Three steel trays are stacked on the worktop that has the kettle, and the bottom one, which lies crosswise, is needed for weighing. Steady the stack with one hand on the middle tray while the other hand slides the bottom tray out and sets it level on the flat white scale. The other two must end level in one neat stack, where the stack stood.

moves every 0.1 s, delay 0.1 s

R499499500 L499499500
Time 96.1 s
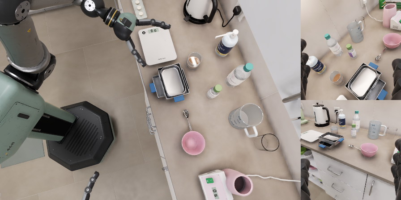C576 R467689215569519570572492431126t500425645i523574647m500574647r477574647e359720156 L504663340584538461447537424126t500576645i523426647m500426647r477426647e428584322

Lt500502499i500498499m500498499r500498499
Lt500510494i500490495m500490495r500490495
Lt500519487i500480489m500480489r500480489
Lt500524482i500478486m500478486r500478486
Lt500520484i500481486m500481486r500481486
hold
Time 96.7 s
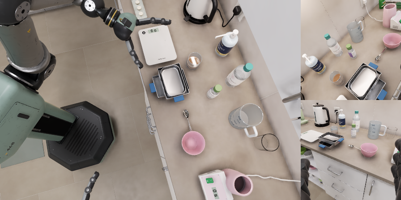C576 R467689215569519570572492431126t500425645i523574647m500574647r477574647e359720155 L504663340584538461447537424126t500593633i523406636m500406636r477406636e428584322

Lt500506494
hold
Lt500499500i500501500m500501500r500501500
R500503507498500498500t500503500i500496500m500496500r500496500 L500505502500501501500t500496504i500505503m500505503r500505503e501500506
R503509518494499496500t500507500i500493500m500493500r500493500 L504513503501503503500t500493507i500508504m500508504r500508504e501500515
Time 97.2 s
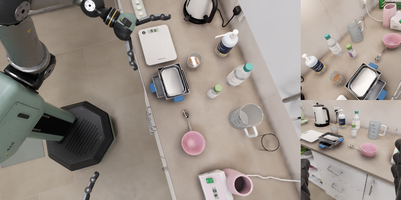C576 R467689215569519569572492431126t500425645i523574647m500574647r477574647e359720156 L504663340584538461447537424126t500601626i523402631m500402631r477402631e428584323

R506515531490498494500t500510500i500490500m500490500r500490500 L508522504502505506500t500490509i500506503m500506503r500506503e509503519
R509520541486497493500t500511500i500490500m500490500r500490500 L510528505503507508500t500489509i500505504m500505504r500505504
R510525546484497492500t500509500i500490500m500490500r500490500 L512532505503508509500t500495504i500505504m500505504r500505504
R511525546484497491500t500507499i500490499m500490499r500490499 L513533504503508509500t500495504
R510525546484496491500t500506499i500489499m500489499r500489499 L512533504503508508500t500492505i500505503m500505503r500505503
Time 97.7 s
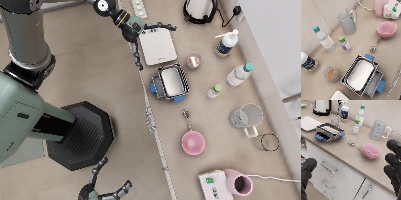C576 R472700235569526568572467439103t500438646i523559647m500559647r477559647e368725163 L509678342573550454434533432126t500591635i523410637m500410637r477410637e440588332

R509525546484496491500t500506500i500489500m500489500r500489500 L510532504503507508500t500499501i500502501m500502501r500502501
R508525546484497490500t500507500i500489500m500489500r500489500 L511532504503507509500t500499500e526518511
R508525546484497490500t500508499i500489500m500489500r500489500 L511532504503508509500
R509525546484497491500t500509500i500488500m500488500r500488500 L511533504503508509500t500501500
R510525546483497491500t500510500i500488500m500488500r500488500 L512533503503508509500t500501500
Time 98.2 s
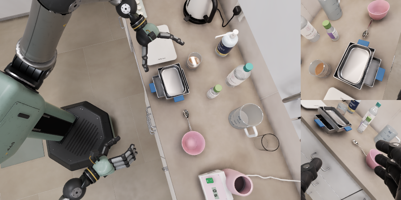C576 R478714260569534564568439459077t500447645i523542646m500542646r477542646e379731177 L516697344556564447420524445126t500588637i523413639m500413639r477413639e454599338

R509524545484497491500t500510500i500488500m500488500r500488500 L512533503503508508500
R509525546484497491500t500510500i500488500m500488500r500488500 L512533503503507508500
R509525546484497490500t500510500i500488500m500488500r500488500e515505528 L511532503503507508500
R509524546484497490500t500510500i500489500m500489500r500489500e516502525 L510530503503507508500
R509525545484497490500t500511500i500495500m500495500r500495500e519499525 L509528503503507508500
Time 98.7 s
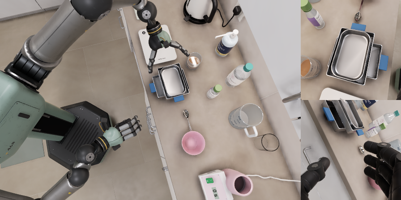C576 R484729286572540557557419485047t500460645i523525647m500525647r477525647e387735192 L522715346536574444410512458126t500589637i523413639m500413639r477413639e467613343

R509525546484497491500t500512500i500496500m500496500r500496500e522495525 L508523502503506506500
R509525546484497491500t500512500 L505514501502504504500
R509524545484497490500t500506500i500499500m500499500r500499500 L501505500
R508521539486497491500t500509498i500494499m500494499r500494499
R506516531489497493500t500502500i500499500m500499500r500499500
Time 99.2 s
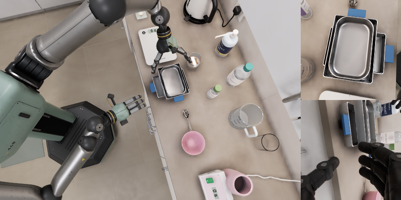C576 R490744313576544548541410517027t500475645i523519646m500519646r477519646e400731207 L526725347525579444406505466126t500589637i523413639m500413639r477413639e471619344

R504509518493499496500t500504500
R501503507497500498500t500508498i500497499m500497499r500497499
Rt500518493i500492497m500492497r500492497
Rt500501500i500501500m500501500r500501500
Ri500504501m500504501r500504501
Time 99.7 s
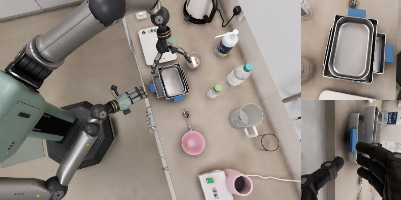C576 R491746317577544546537410523009t500486642i523513645m500513645r477513645e403729211 L526724347525579444406506466126t500589637i523413639m500413639r477413639e471619344

hold
hold
R498498500 L498498500
hold
hold
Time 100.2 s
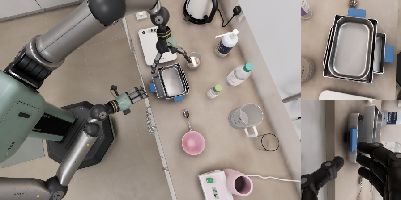C576 R491746318577544546537410523021t500480644i523518646m500518646r477518646e403729211 L525724347525579444406506466126t500589637i523413638m500413639r477413639e471619344

L498500499t500498501
R501501501500499500500e503497501 L500510495t500495503i500503502m500503502r500503502
R505503503500498501500 L502521491t500496502i500501500m500501500r500501500
R507503504500498501500 L505528488t500487507i500505503m500505503r500505503e510517502
R507503504500498501500 L505531487t500499501i500501501m500501501r500501501
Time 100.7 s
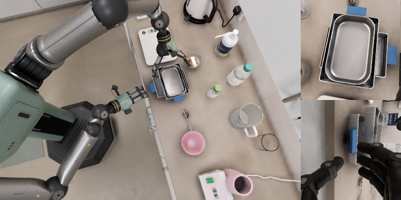C576 R493747319575545548538411524021t500480645i523518646m500518646r477518646e404728212 L527732344525579444406505466126t500584640i523415640m500415640r477415640e474623344

R507503504499498501500 L504527488t500498502
R507503504499497501500 L503520490t500488505i500507503m500507503r500507503
R507503503 L503516490t500499500i500502501m500502501r500502501e509516493
R507503503500498501500 L502514492t500497502i500504503m500504503r500504503e510517489
R507502504499498501500 L500508494t500498501i500505504m500505504r500505504e507512492
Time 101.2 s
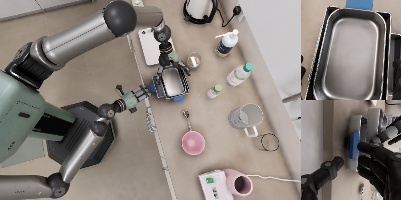C576 R498750321572547550539412527021t500480645i523518646m500518646r477518646e405726216 L529745338525579444406505466126t500578643i523419642m500419642r477419642e479632341

R507503504499498501500 Lt500493502i500509505m500509505r500509505
R506503504499498500500 L498499500t500491501i500511503m500511503r500511503
R505502503500498500500 Li500512502m500512502r500505501
R503501501500498500500 Lt500498500i500510500m500510500r500497499
Lt500512496i500505500m500505500
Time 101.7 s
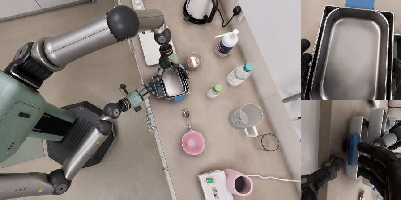C576 R501752323570548553539412529021t500480644i523518646m500518646r477518646e407725219 L530745338525579444406506466119t500570644i523435647m500434647r477427646e480633341

Lt500506499i500499500m500499500r500504501
Lt500484505i500505502m500507502r500514504
R499499500t500499501 Lt500465507i500513503m500515503r500521505
Lt500458506i500519503m500520503r500522505
Rt500498501 Lt500463504m500521503r500520504
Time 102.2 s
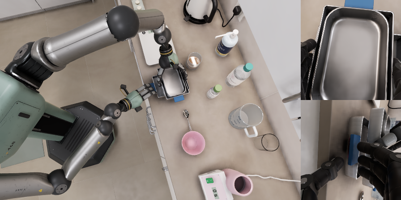C576 R501752323570548553538412529021t500480645i523518646m500518646r477518646e407725219 L529745338525579444406506466115t500568646i523446649m500436647r477432647e480633341

Re508491497 Lt500463502i500509500m500523502r500522503
Re514483493 Li500507500
Re516480493 Lm500524502
Re515479494
R500500501e512482498
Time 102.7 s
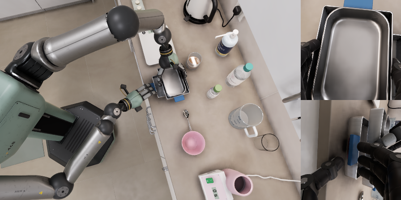C576 R501752323570548553538412529021t500480645i523518646m500518646r477518646e413717215 L530745338525579444406506466115t500568646i523445649m500436647r477434646e480633341

R502501502e507490504 Lt500465503m500523503r500519504
R504501504e504496508 Lt500467503i500507500r500518504
R506501506t500497501 Lt500468503i500506500
R508501507 Lt500469503m500522502
R508502506500500500500t500496501 Li500505501m500522503r500517504
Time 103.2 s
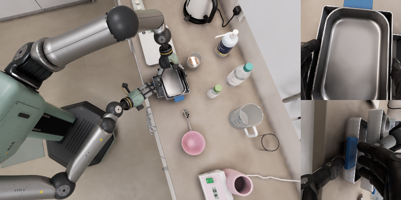C576 R504751325570549553539413529020t500481645i523518646m500518646r477518646e416713218 L529745338525579444406506466115t500568646i523445648m500435647r477434646e480633341

R506502504t500499500i500498500m500498500r500498500 Lt500470504m500521503
Ri500496500m500496500r500496500
Lt500472504
Ri500496500m500496500r500496500
Ri500496500m500496500r500496500
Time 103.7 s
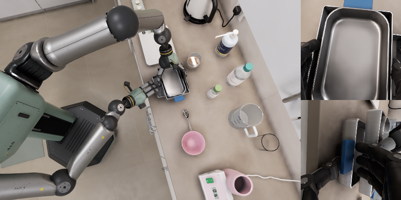C576 R505751326569549552540413530015t500481644i523514646m500514646r477514646e416713220 L529745338525579444406506466115t500568646i523445649m500435647r477433646e480633341

Ri500496500m500496500r500496500
Ri500496500m500496500r500496500
Ri500496500m500496500r500496500
Ri500496500m500496500r500496500
Ri500496500m500496500r500496500
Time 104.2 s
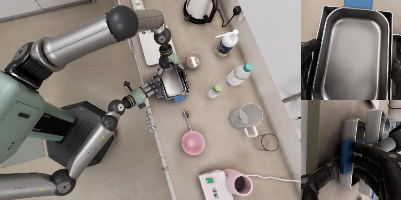C576 R505751326569549552539413530011t500481644i523509647m500509647r477508647e416713220 L529745338525579444406506466115t500568646i523445649m500435647r477433646e480633341

Ri500501500m500501500r500495500
R501503500t500503499i500498499m500498499r500499499
Rt500515494i500492496m500492496r500493496
Rt500526488i500486494m500486494r500487494
Rt500529484i500484492m500483492r500484492
Rt500527485
Ri500483492 L499498500
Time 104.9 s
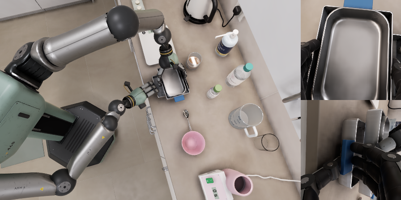C576 R506752326570548553539413529006t500484643i523508646m500508646r477507646e416713220 L529745338525579444406506466115t500568646i523445649m500435647r477433646e480633341

L499495500
L499493500
L499492499
L499493499m500522502r500518504
L499495499
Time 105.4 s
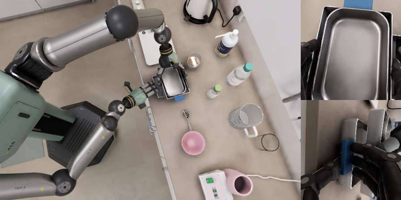C576 R506752326570548553538412529006t500484643i523508646m500508646r477507646e416713220 L530743338525579444406506465115t500568646i523445649m500435647r477433646e479632340

L499496500
hold
hold
hold
R495501495499499500500
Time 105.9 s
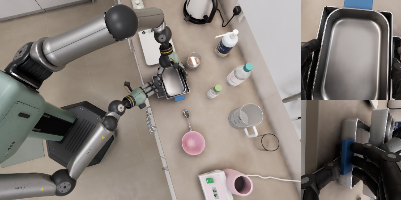C576 R506752326570548553538412529006t500484643i523508646m500508646r477507646e416713220 L530743338525579444406506466115t500568646i523445649m500436647r477433646e479631340

R489500489499497500500
R486499481499493500500
R485499474499490500500e497497467
R488499468499487500500e498493464
R493499467499486501500e498490467 Lt500473503i500504500m500522503
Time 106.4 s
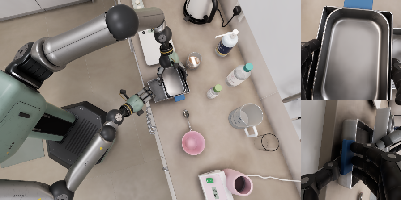C576 R500752314561548564532412535006t500484643i523508646m500508646r477507646e414713205 L530743338525579444406506466115t500568646i523445649m500436647r477433646e479631340

R498499467499485501500e500487472
R502499467499484501500e502484477
R504499467499485500500e504481481 L498498500m500521503
R505500467499485500500 Lt500474504i500503501
R506500467499485500500 Lt500475504r500517504
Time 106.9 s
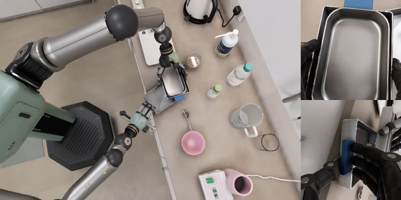C576 R501752297541548578522412542006t500484643i523508646m500508646r477507646e414705192 L530743338525579444406506466115t500568645i523445649m500436647r477434646e479631340

R507500466499486501500 Li500502500m500520503
R507499468499487501500
R507500469498488500500
R508500469498488500500
R508500468498489500500
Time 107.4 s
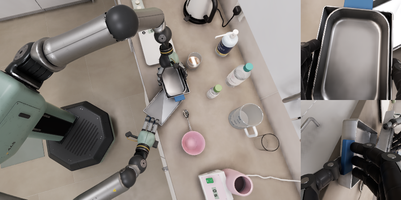C576 R505752282523547585513412546006t500484643i523508646m500508646r477507646e419695191 L530743338525579444406506466115t500568645i523445648m500436647r477434646e479631340

R508500468498490500500
R507500468498490500500
R507501468498491500500
R507501470498493499500 Lt500476504
R505500476498494499500e506500531
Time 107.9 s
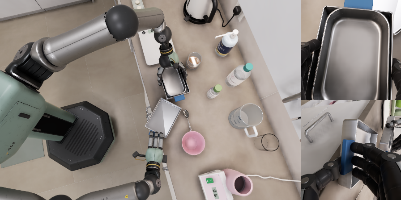C576 R510752265508547588505412547006t500484643i523508646m500508646r477507646e425687205 L530743338525579444406506466115t500568645i523445648m500436647r477434646e479631340

R502500482498496499500e503504521
R499500490498498499500e501504512
Re500503507
hold
hold
